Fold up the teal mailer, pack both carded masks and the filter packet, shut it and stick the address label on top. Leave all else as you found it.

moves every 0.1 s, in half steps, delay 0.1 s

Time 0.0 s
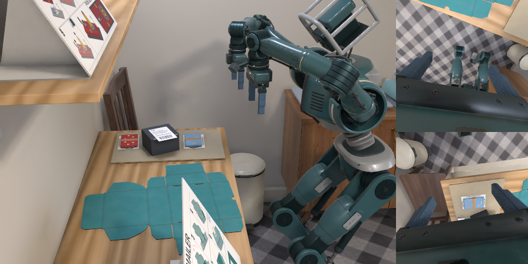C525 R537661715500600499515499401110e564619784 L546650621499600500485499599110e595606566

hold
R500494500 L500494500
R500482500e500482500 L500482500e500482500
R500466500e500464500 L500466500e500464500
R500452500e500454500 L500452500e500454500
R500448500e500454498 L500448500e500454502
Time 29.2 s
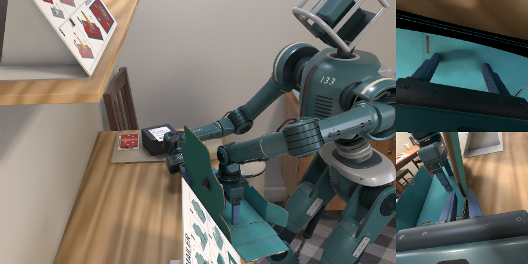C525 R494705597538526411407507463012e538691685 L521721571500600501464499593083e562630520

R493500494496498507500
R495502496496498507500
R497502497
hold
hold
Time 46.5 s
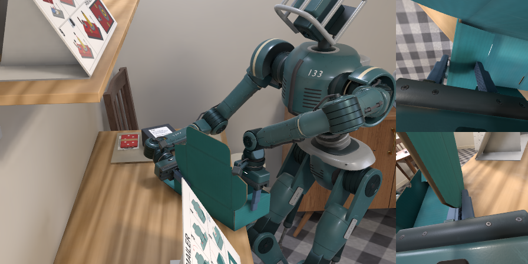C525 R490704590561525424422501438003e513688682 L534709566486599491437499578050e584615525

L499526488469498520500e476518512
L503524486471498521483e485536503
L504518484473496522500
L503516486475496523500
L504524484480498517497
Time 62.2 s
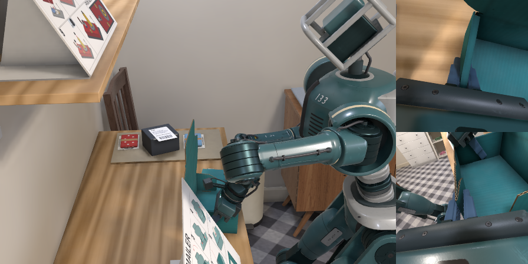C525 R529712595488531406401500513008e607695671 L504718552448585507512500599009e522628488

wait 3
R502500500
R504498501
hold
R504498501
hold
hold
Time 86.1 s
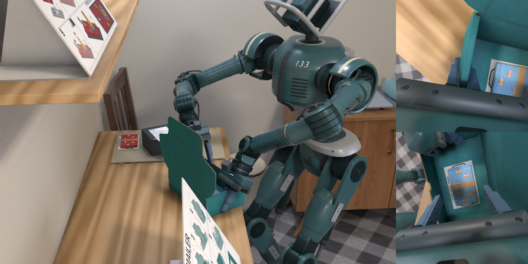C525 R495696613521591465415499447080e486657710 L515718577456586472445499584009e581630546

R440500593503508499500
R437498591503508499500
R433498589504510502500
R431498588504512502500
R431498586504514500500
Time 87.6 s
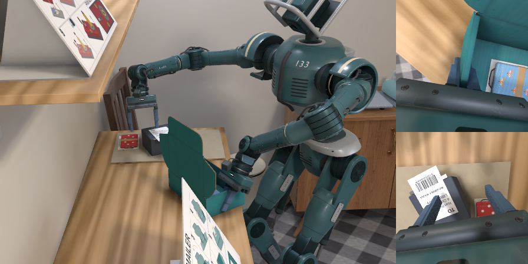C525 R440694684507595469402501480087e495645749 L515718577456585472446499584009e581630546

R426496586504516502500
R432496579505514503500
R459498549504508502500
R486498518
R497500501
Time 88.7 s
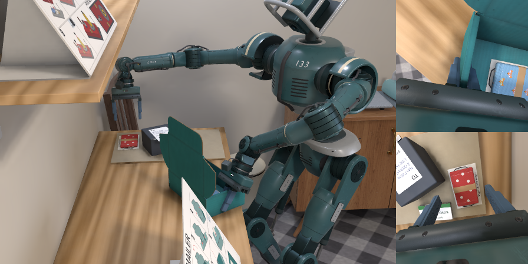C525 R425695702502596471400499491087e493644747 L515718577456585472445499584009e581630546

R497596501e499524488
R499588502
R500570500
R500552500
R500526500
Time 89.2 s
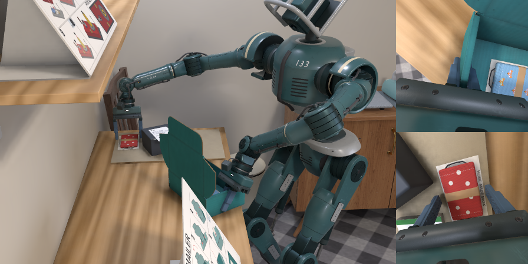C525 R425716702502596471400500492087e493651743 L515718577456585472446499584009e581630546

hold
R500500500
hold
R500500500500500500471
hold
hold
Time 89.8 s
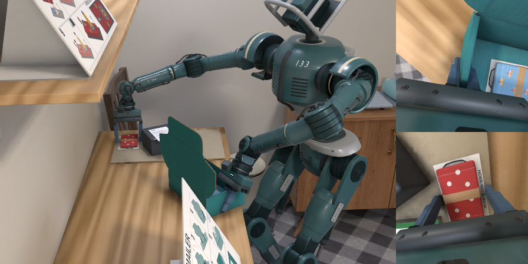C525 R425717702502596471400500492077e493651743 L515718577456585472446499584009e581630546

hold
hold
hold
R499494502
R499456502
R498412499
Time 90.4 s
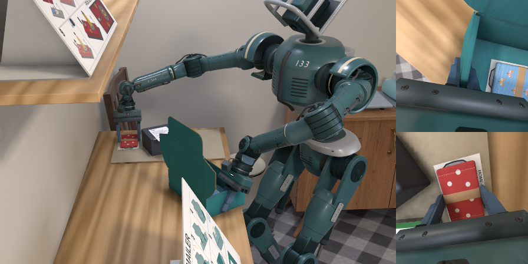C525 R425716702502596471400500492069e493650744 L515718577456586472446499584009e581630546

R499390497
R505396494
R524426472501496498500
R546456445501490498500
R563484427500486500500
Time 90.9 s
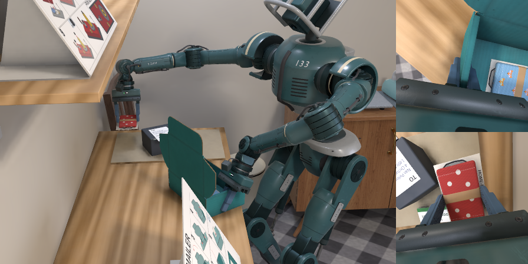C525 R428692698503596471401500490069e494643748 L515718577456585472445499584009e581630546

R568498421500486500500
R573506416498486499500
R571506415498486499500
R571506415499486497500
R573506416501486498500
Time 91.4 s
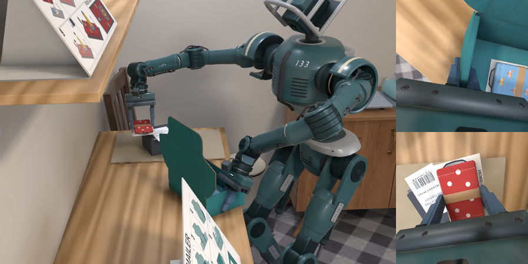C525 R448692674507596472403500476069e493645746 L515718577456585472445499584009e581630546

R573506416500484500500
R570506417500486500500
R570506417498486499500e482508457
R570504417498486499500e482510452
R570502417498486499500
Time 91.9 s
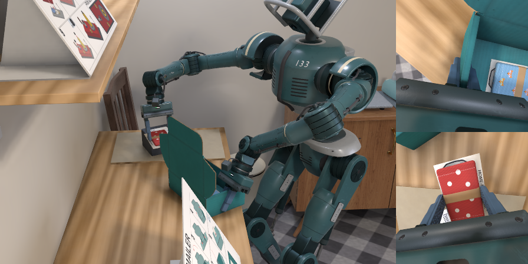C525 R467694652511596473407500463069e489648736 L515718577456586472445499584009e581630546

R570504417500486500500
R568504416500486500500
R567504415500486500500
R566504412498488499500
R564504412498490499500
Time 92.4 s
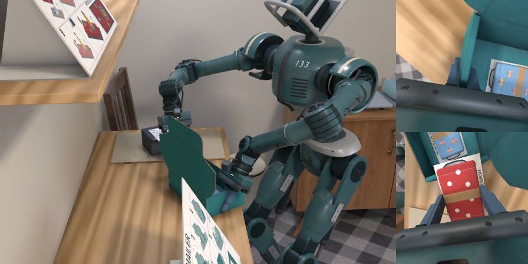C525 R483695632514596475412500453069e486653717 L515718577456585472445499584009e581630546

R560504410500492500500
R558506411500492500500
R551520416499492502500
R542542432497494501500
R526572459498496499500
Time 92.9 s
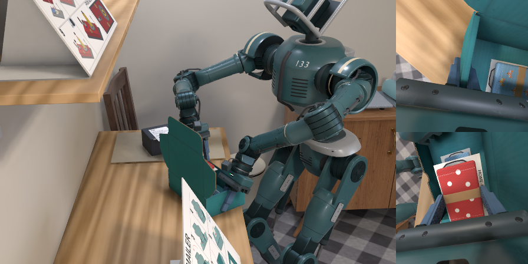C525 R498698608516596476416500446069e488656695 L515718577456585472445499584009e581630546

R510590485
R500576500
R499548502499500502511
R499520502
R502506501500500500500
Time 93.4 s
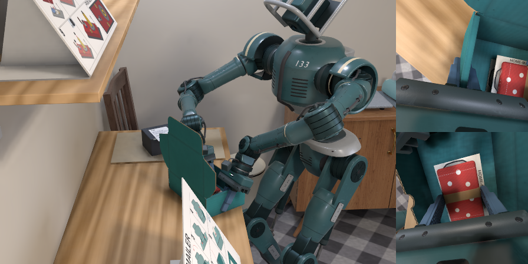C525 R501716605516596476417500445080e491663693 L515718577456586472445499584009e581630546

R499500502
hold
hold
hold
R500456500
R496412503
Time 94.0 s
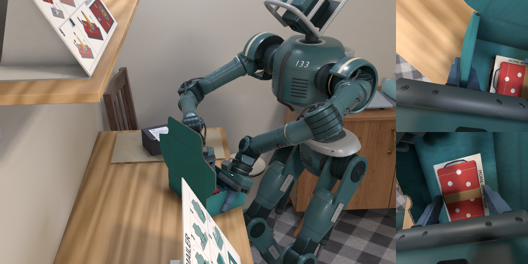C525 R501715605516596476417500445080e490662694 L515718577456586472445499584009e581630546

R490402520500496500500
R481426544502488501500
R469458572502482501500
R459482591501476503500
R456496601503474504500
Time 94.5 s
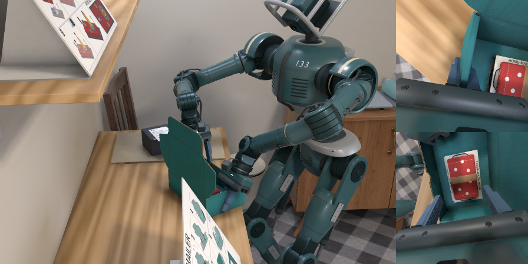C525 R495696616517596478422499437080e485654706 L515718577456586472445499584009e581630546

R456498601504474502500
R458498602504474502500
R455498603504474502500
R456496601504476502500
R456498601503476504500
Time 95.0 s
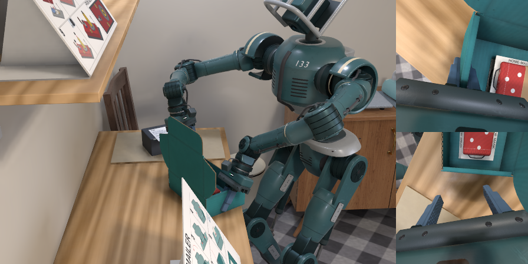C525 R484695644519597484439499420080e487650728 L515718577456585472445499584009e581630546

R456498601503474504500
R456498601504474502497
R456496601504474502500
R456496601503474504500
R456498601503474504500
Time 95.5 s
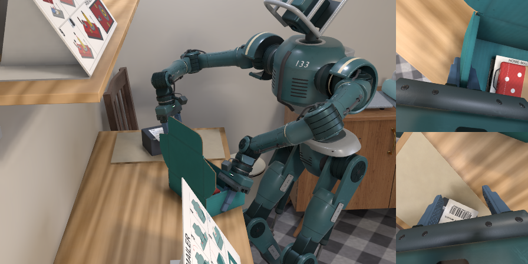C525 R472694671519598490460499409077e493644747 L515718577456586472445499584009e581630546

R455498600502476501500
R455496600502476501500
R454496602503474504500
R456498601503474504500
R455498603503474504500
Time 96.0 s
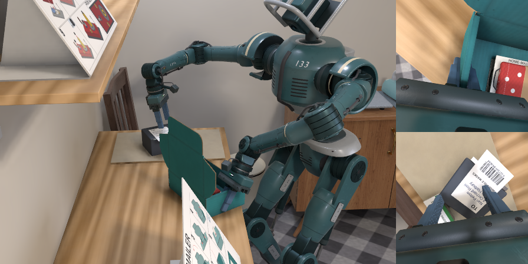C525 R461694698518598496482499402077e501639758 L515718577456585472445499584009e581630546

R456496601503474504500
R457496595503476504500
R473498560502484501500
R489500521502494501500
hold
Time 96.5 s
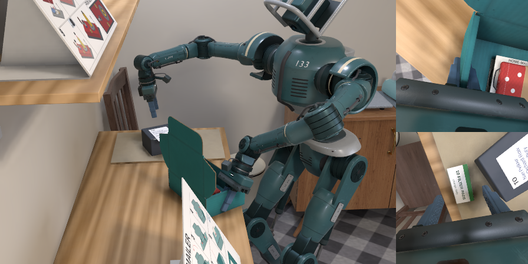C525 R452693719516599500500500400077e504637763 L515718577456585472445499584009e581630546

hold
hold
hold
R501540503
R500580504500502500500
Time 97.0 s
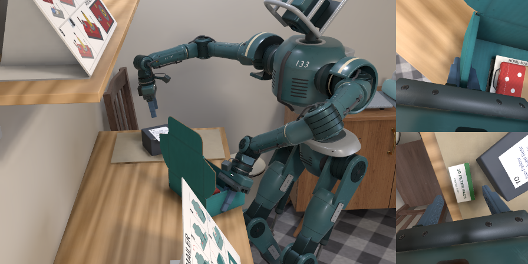C525 R451696719516599500500500400077e504637762 L515718577456585472445499584009e581630546

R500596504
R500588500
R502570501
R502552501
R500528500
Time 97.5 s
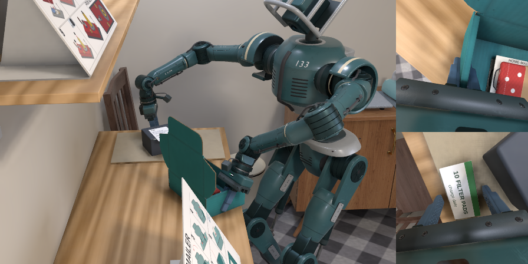C525 R451717720516599500499501400077e503643760 L515718577456585472446499584009e581630546

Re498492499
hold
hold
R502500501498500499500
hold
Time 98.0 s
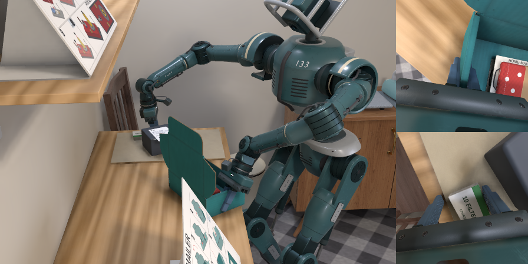C525 R451718720516599500499500400077e502642760 L515718577456586472445499584009e581630546

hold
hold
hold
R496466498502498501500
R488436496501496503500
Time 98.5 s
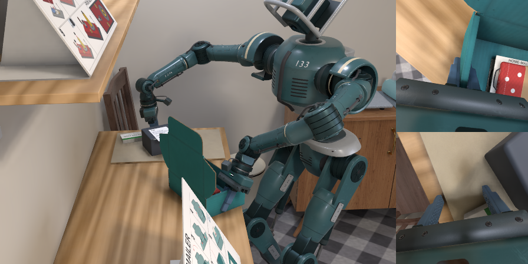C525 R451715720516599500500500400077e503641760 L515718577456586472445499584009e581630546

R467440485498486508500
R448464475498476512500
R435482469497470514500
R433490469497468514500
R433494469497468514500
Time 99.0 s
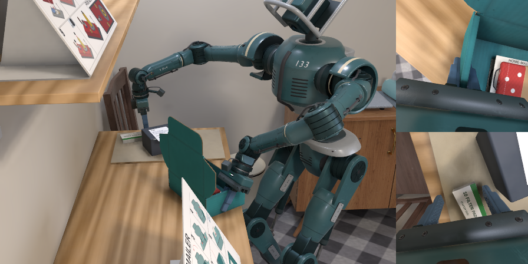C525 R438706714505600500521499402077e498642754 L515718577456586472445499584009e581630546

R437496469499472515500
R460496481499482511500
R486498493
hold
hold
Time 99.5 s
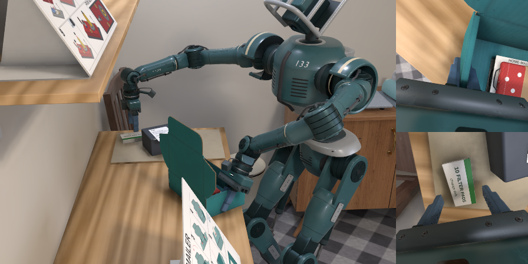C525 R429705710498600500534500406077e494643749 L515718577456585472445499584009e581630546

hold
hold
R502502501
hold
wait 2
R498534504500506500500
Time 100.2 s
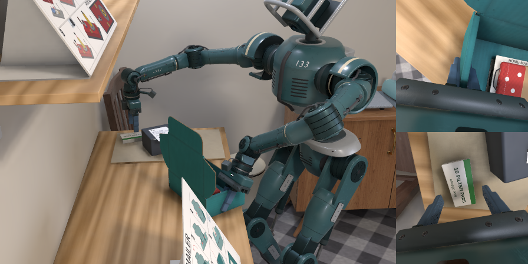C525 R430705710498600500534500406077e495643749 L515718577456586472445499584009e581630546

R497564505500510500500
R498568504
R499546502
R499524502
hold
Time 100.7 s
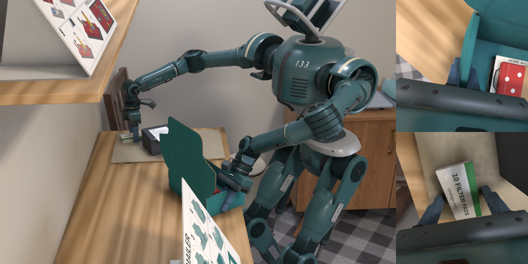C525 R429718711498600500530500405077e494648747 L515718577456585472446499584009e581630546

hold
hold
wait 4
R498498499500500500469
hold
hold
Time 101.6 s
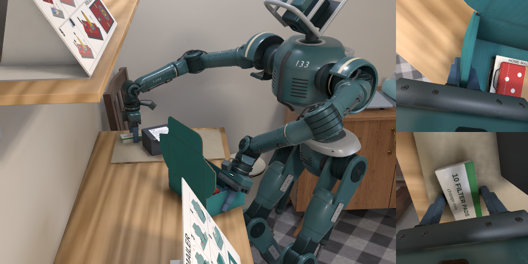C525 R429718711498600500530500405063e494648747 L515718577456586472446499584009e581630546

hold
hold
hold
R500476500
R500434500
R500400500
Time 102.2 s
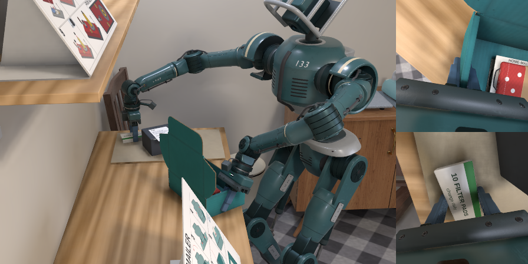C525 R429714711498600500530500405057e494645748 L515718577456586472446499584009e581630546

R500390500
R510406485500508500500
R530436459500520500500
R548468435500528500500
R558492420500534500500
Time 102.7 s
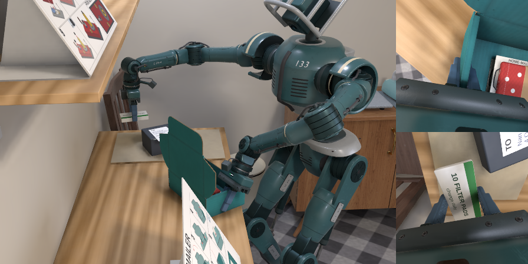C525 R433692705497600500521500402057e495640750 L515718577456586472445499584009e581630546

R561504412498538499500
R562506411498540499500
R565506410498540499500
R564506412500540500500
R564506412500540500500
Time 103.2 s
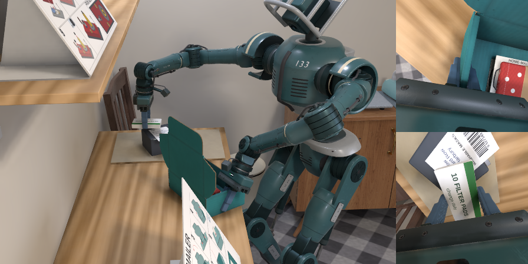C525 R449692682498600500486500401057e491643743 L515718577456585472445499584009e581630546

R564506412498540499500
R562506411498540499500
R561506412500538500500e480510438
R562506411500536500500e482512430
R560504410498536499500
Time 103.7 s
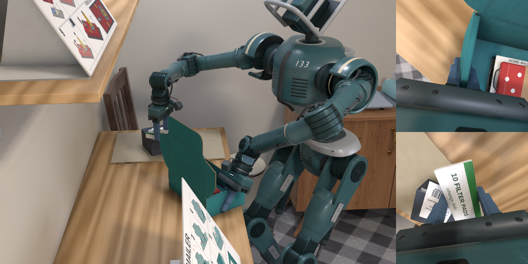C525 R466694658498600501452500412057e486647728 L515718577456585472446499584009e581630546

R560504410498534499500
R559502409499530502500
R558502406499526502500
R555502407500524500500
R554502409498522499500
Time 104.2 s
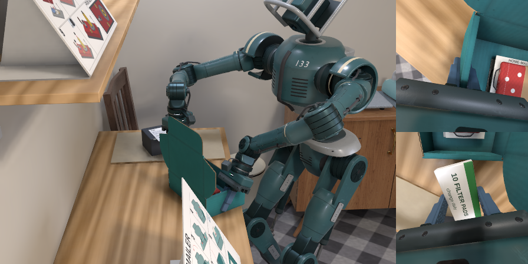C525 R482695633499600501430500429057e485652704 L515718577456586472445499584009e581630546

R553500406497520501500
R553506406499520502500
R552516410500520500500
R540540431498516499500
R522574462497508501500
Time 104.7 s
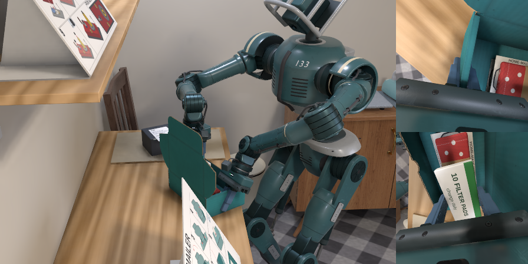C525 R495697609499600502418501443057e491654681 L515718577456586472445499584009e581630546

R507582490
R502560501
R499532502500500500511
hold
hold
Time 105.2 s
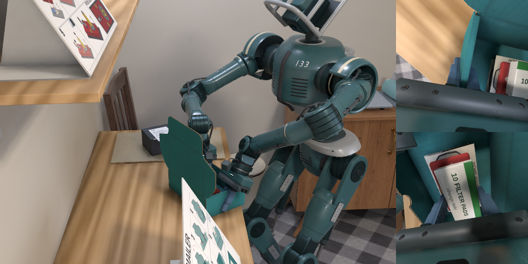C525 R497712606499600502416500445066e493660681 L515718577456586472445499584009e581630546

R500500500
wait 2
R502454501
R501412507496500498491
R488408528481500488500
R474434554467500476486
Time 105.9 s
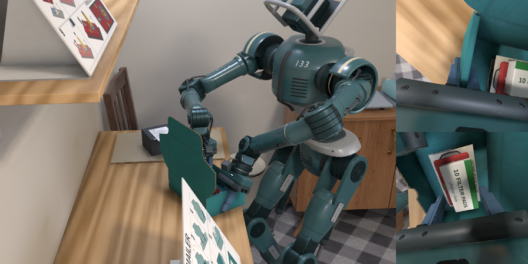C525 R497701607500600499416499445059e490655685 L515718577456586472445499584009e581630546

R462454573456500468500e480526647
R459464578450500463486
R455468574448500462500
R451470565447500463487
R443474549448500466500
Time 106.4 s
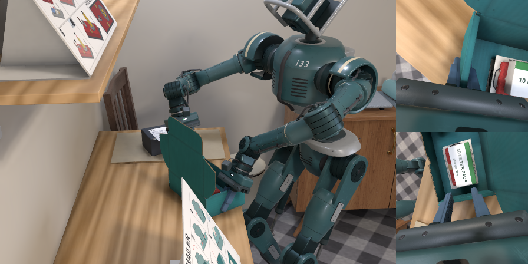C525 R487689626528586457416500445032e490661723 L515718577456586472446499584009e581630546

R439478531450500467490
R436484514455500470500
R436488501458500472492
R437490492460500473500
R436492485464500474491
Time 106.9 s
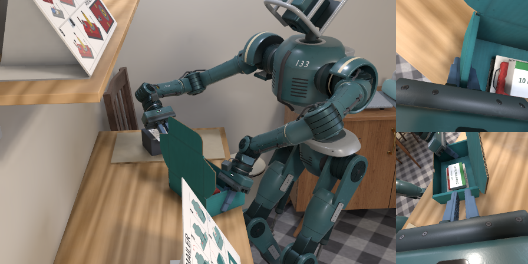C525 R470683631547549427416500445009e494668726 L515718577456586472445499584009e581630546

R436492480464500474500
R446492474465500477500
R487496455476500485500
R530498441490500493510
R551500468
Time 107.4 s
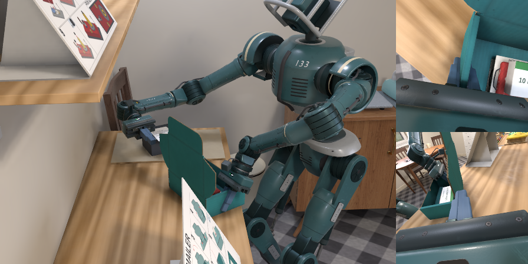C525 R460682624554517418417500445000e493671710 L515718577456586472446499584009e581630546

R546500503500502500523
R533500515
R523500503500500500520
R518500491
R519500485500498500518
